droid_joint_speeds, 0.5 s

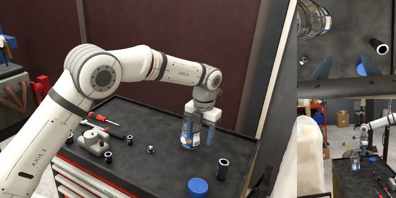R joints -57 40 72 0 68 -15, 409 538 1112, 0 0 -100, 95 -31 0, 65. Torso joints 583. Camera 493 -155 1621, -32 82 -47, 93 37 0

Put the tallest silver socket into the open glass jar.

[0.07, 0.03, -0.07, 0.00, 0.04, -0.07, 0.41, 0.000]
